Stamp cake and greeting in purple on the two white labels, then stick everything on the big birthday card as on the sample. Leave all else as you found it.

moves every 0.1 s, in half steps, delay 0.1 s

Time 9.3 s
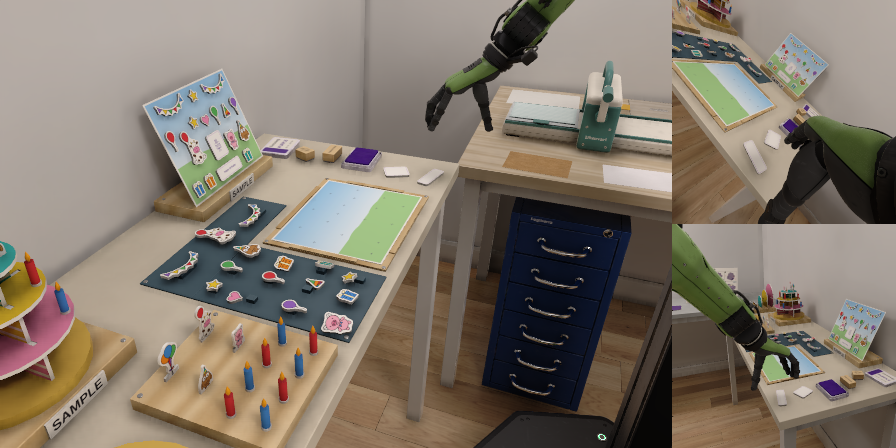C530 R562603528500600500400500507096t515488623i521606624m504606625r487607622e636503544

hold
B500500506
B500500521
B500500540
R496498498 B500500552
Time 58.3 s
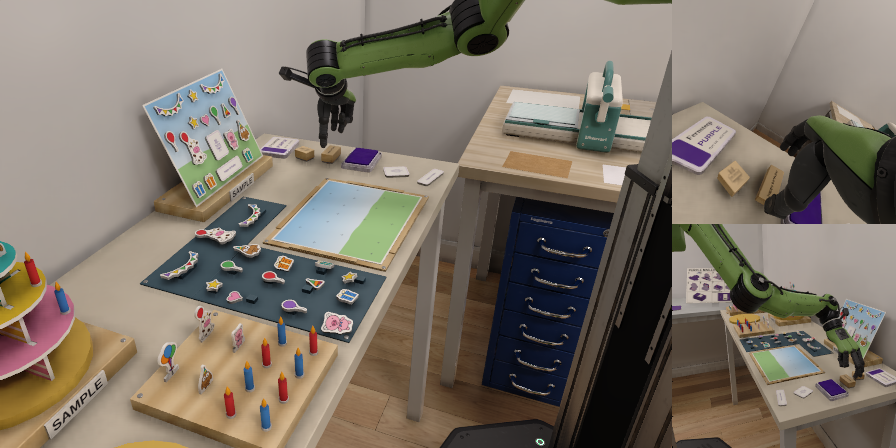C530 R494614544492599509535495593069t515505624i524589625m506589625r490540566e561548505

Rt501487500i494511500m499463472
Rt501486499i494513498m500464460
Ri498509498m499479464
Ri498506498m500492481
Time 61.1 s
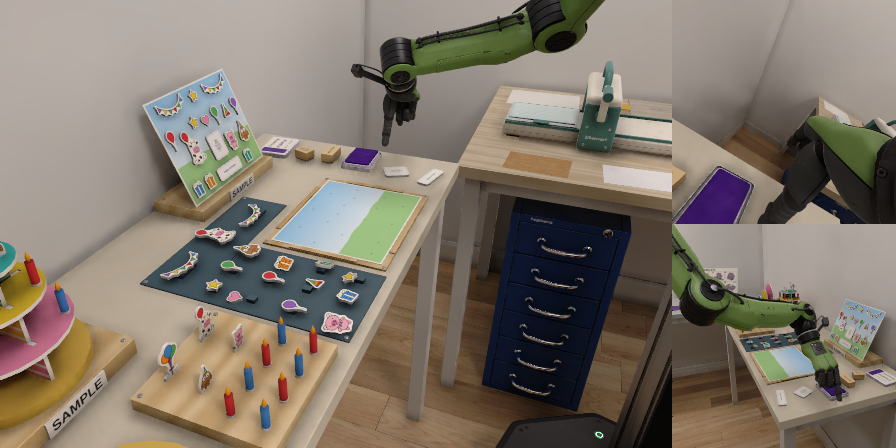C530 R530614550492599509535495593071t515488623i515604624m506544575r490540566e596548511

hold
hold
hold
hold
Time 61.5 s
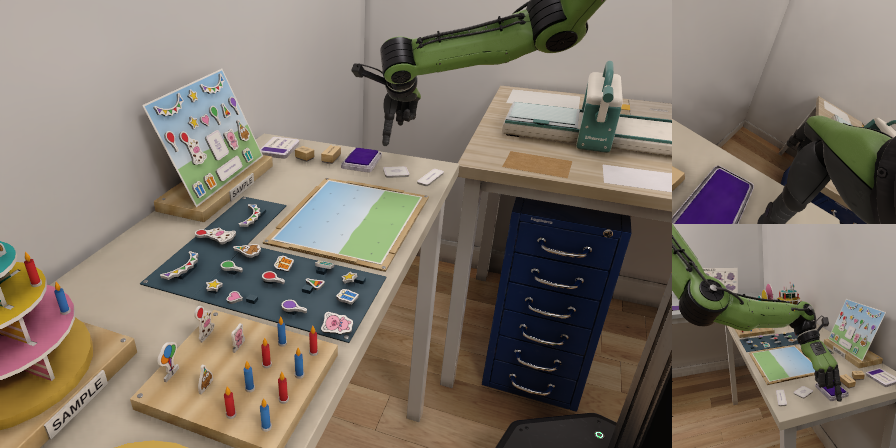C530 R530614550492599509535495593071t515488623i515604624m506544575r490540566e596548511

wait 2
R503502492500490502500t500508502i500497501
R504502486500480502500t500516501i500488501
R508504481500472504500t500517498i500488501
R511504477500468504500t500512493i500489496
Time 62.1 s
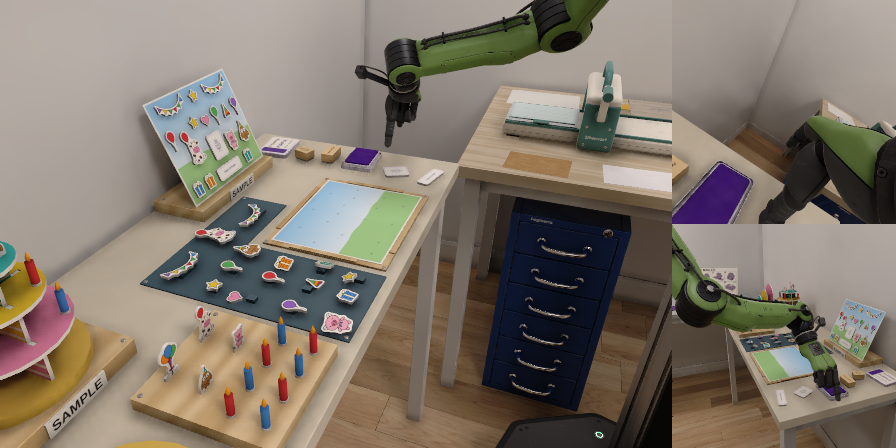C530 R530615548491599508529495596061t516495624i515599626m506544575r490540566e599548511

R513506473500464504500t500511486i500490488
R511504471500464504500t500510486i501488483
R513504473500464504500t501512490i501490487
R513502473500464504500t500505495i501491493
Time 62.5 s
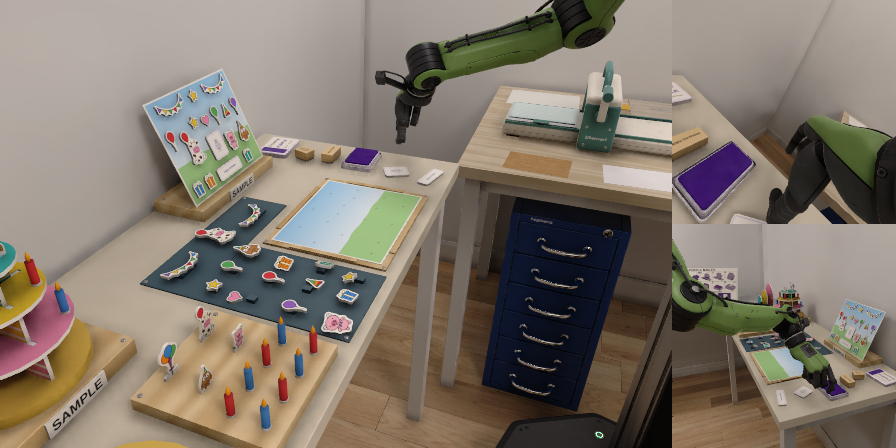C530 R533615543487599505504495600034t516513611i516581614m506544575r490540566e610547515

R513502471498464504500t500504498i500497498
R513502471498464504500t500500499
R515502472498464504500t500504499i500497499m500500499r500500499
R515500472498464504500t500502500i500498500m500500499r500500501
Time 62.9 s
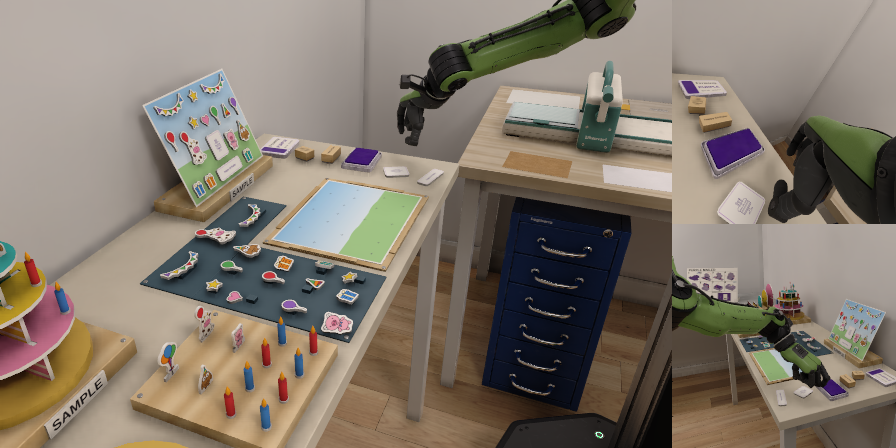C530 R535616537483599500478496597025t516520606i516574607m506544575r490540566e619543519

R515500472496464504500t500502499i500497499r500501500
R517502472496464504500t501506498i501493498m500500497r500500498
R519506472496464504500t501500500i500500501m500500501r500500501
R519510472496464504500r500500501
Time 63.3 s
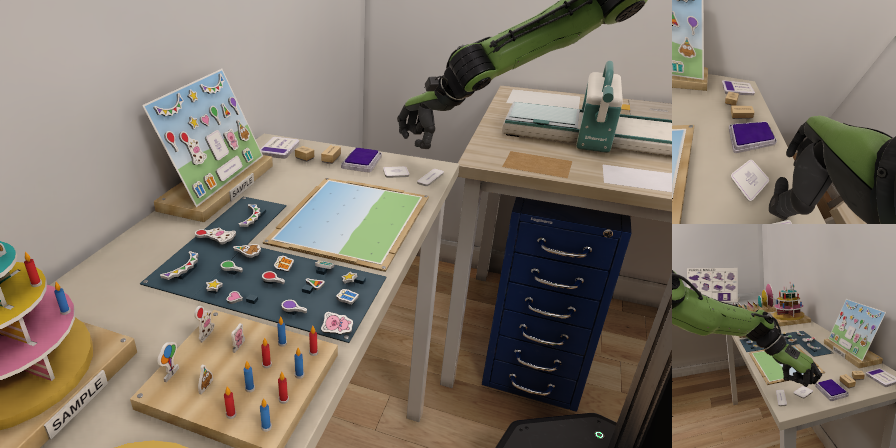C530 R538616531481598493453497588019t516523605i517570606m506544573r490541565e626537523

R521516474496464502500m500500502r500500501
R521520474496464502500
R523526474496466504500
R525528475496468504500
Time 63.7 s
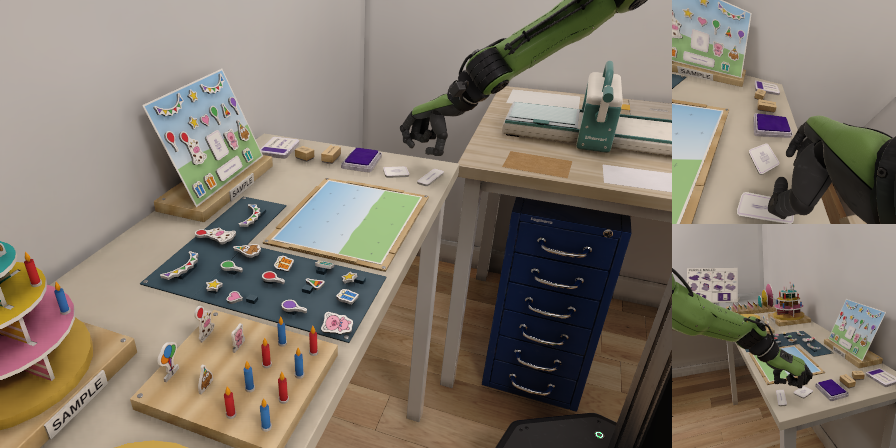C530 R542619526483597486431499573021t517522606i517571608m506544574r490540566e630533525

R522524480496474504500
R518518486498480504500
R511510491
hold
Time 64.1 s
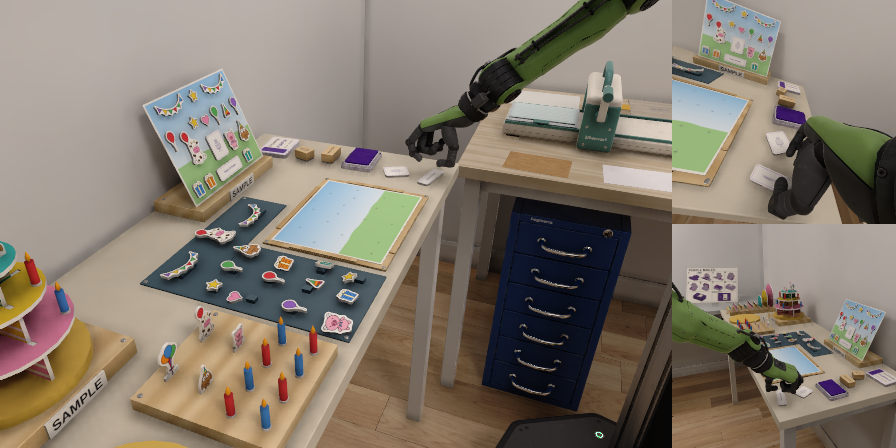C530 R547624521484597480419498558021t517522606i517572608m506544574r490540566e634534524

R500500500500500500500
hold
R500502500
R500512496
R501524494500502500500
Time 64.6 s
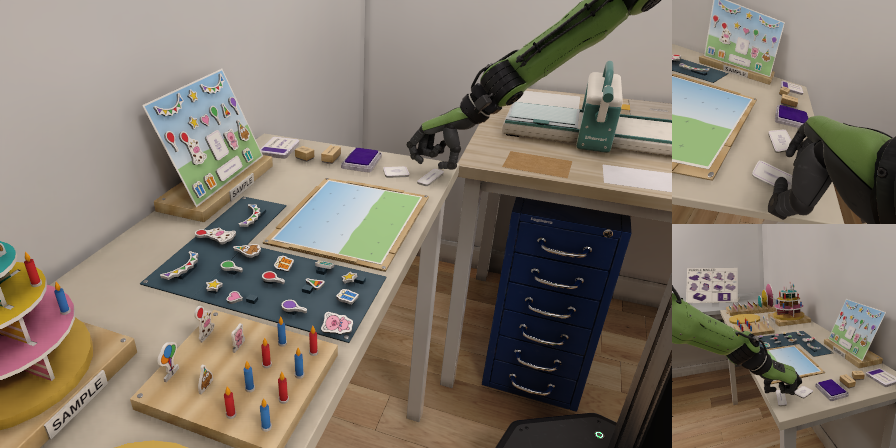C530 R547624521484597479418498557021t517522606i517572608m506544574r490540566e634534523

R498526496
R500522498
R500514498
R500510500500500500500
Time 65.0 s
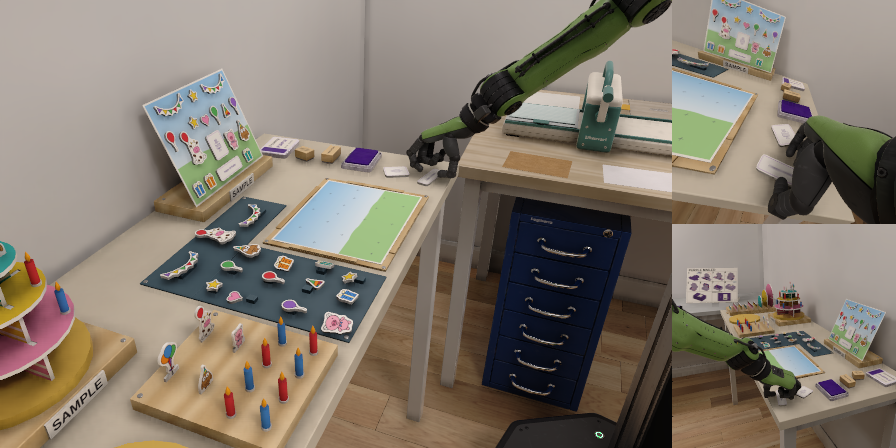C530 R547629520483596480418498557021t517522606i517572608m506544574r490540566e634539519

R498506500
hold
R500500500
hold
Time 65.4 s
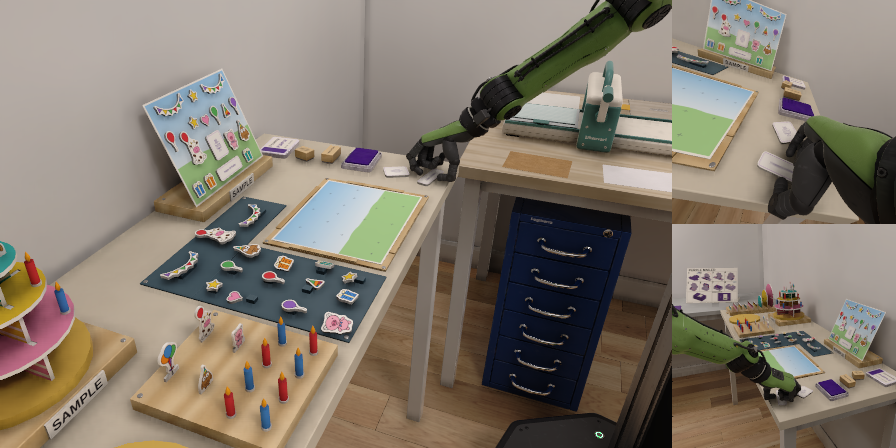C530 R547631520483596480418498558021t517522606i517572608m506544574r490540566e634540518

R500500500
hold
Rt500504501i500496500
Ri501495500
Rt500504500i501495500
Rt500503500i501495500
Ri500495500
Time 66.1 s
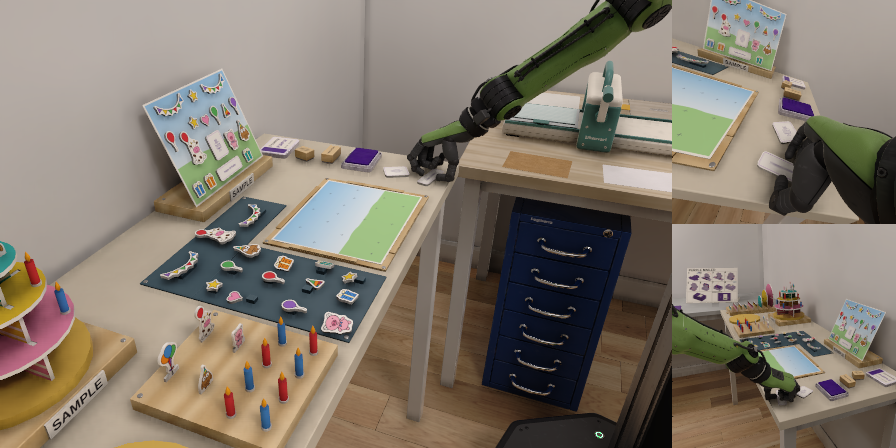C530 R547631520483596480418498558015t517526607i518567608m506544574r490540566e634540518

Rt500502500i500495500
Rt500499499i500499499
Rt500502498i500497498m500500498r500500498
Rt500503498m500500497r500500497
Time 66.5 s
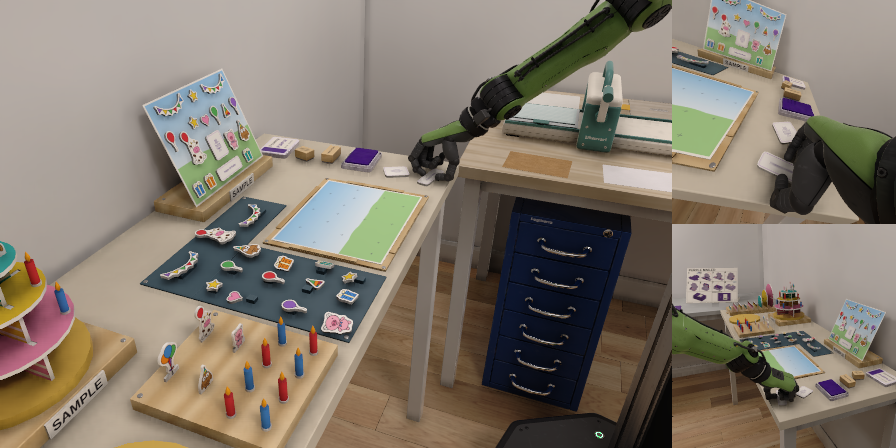C530 R547631520483596480418498558012t517526607i518564608m506544574r490540566e634540518

Rt501504499i501496499m500500497r500500497
Rt500503499m500500497r500500497
Ri501495498m500500497r500500497
Rm500500497r500500497
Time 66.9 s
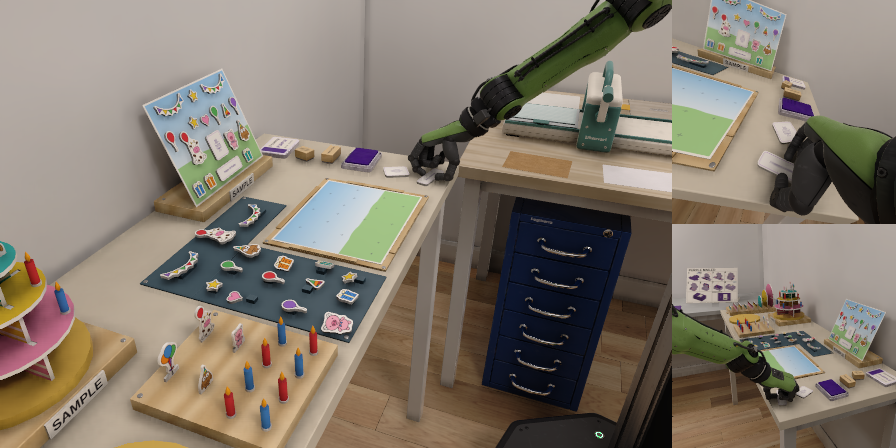C530 R547631520483596480418498558012t518528607i518564608m506544571r490540562e634540518

R500500500
R498492500m500500497r500501498
R498484500
R498476498
